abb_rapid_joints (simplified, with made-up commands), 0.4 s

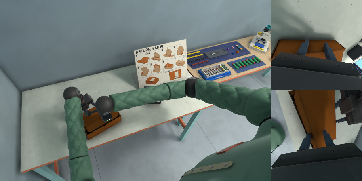R joints 49 16 -76 103 32 -94 -14, 680 125 134, 33 1 -94, 94 1 33, 41. L joints 27 14 -21 82 44 -98 22, 812 149 52, -6 -37 -93, 2 -93 37, 50. Torso joints 839. Base. Camera 175 268 1007, 50 -37 -78, -55 -83 4
T_ROB_R: MoveAbsJ [48.9,16.2,-75.9,102.7,32.1,-93.6,-14.0], v10, fine, tool0;
T_ROB_R: g_MoveTo 41.4;
T_ROB_L: MoveAbsJ [27.1,14.4,-20.5,81.7,43.8,-98.1,22.2], v10, fine, tool0;
T_ROB_L: g_MoveTo 50.2;
Set_torso [838.8];
Set_base [0.0,0.0,0.0];

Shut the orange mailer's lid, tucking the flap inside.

T_ROB_R: MoveAbsJ [47.1,16.3,-77.1,101.7,30.5,-91.8,-13.8], v100, fine, tool0;
T_ROB_R: g_MoveTo 66.2;
T_ROB_L: MoveAbsJ [27.1,14.4,-20.5,81.8,43.9,-98.2,22.2], v10, fine, tool0;
Set_base [0.1,0.0,0.0];
